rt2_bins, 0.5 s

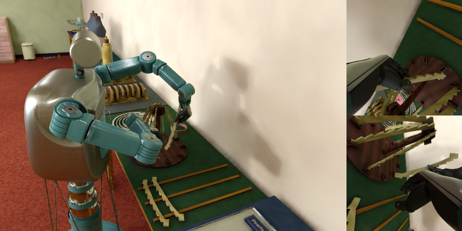R 391 87 198, 42 -22 -88, 48 87 1, 32, tips 15 23 125, 21 70 125, 4 70 125. L 502 239 274, -58 21 -79, -77 -46 44, 3, tips 15 -38 125, 21 -57 126, 4 -56 126. Base. Camera 341 -1077 950, 9 89 -44, 100 -8 4

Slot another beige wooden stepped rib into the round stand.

0 128 105 105 146 147 90 172 128 128 128 128 128 128 128 128 128 131 155 123 143 97 189 255 128 128 128 128 128 128 128 128 128 128 128 128
